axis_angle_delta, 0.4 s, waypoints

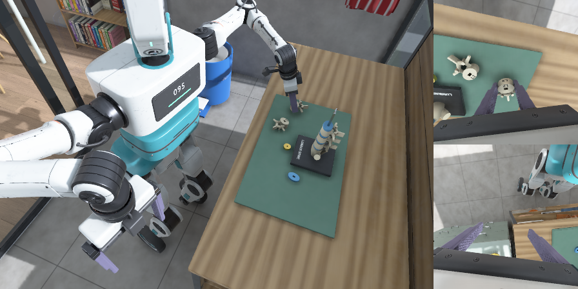R 347 -371 280, 0 0 -100, 0 100 0, 128. L 363 461 47, 29 19 -94, -54 84 0, 44. Base. Camera 600 -444 889, -35 50 -79, 80 60 2

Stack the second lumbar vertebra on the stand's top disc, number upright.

right position: 0.0 0.0 0.0
left position: 4.9 -4.5 13.0; rotation: -0.09 0.16 -0.98 6.0; gripper: 3.8
base: 0.0 0.0 0.0
